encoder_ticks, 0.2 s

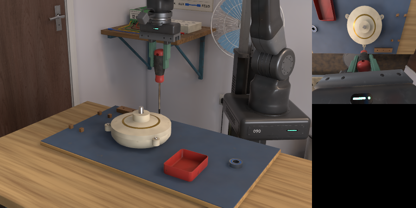R joints 53 27 75 0 79 158, 302 -434 223, 0 0 -100, -52 -86 0, 31. Torso joints 430. Camera 1434 -517 529, -93 6 -36, 6 100 1
2653,2352,2898,2045,2944,3846,31,430

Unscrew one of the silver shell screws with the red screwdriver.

2653,2355,2904,2045,2935,3909,22,430
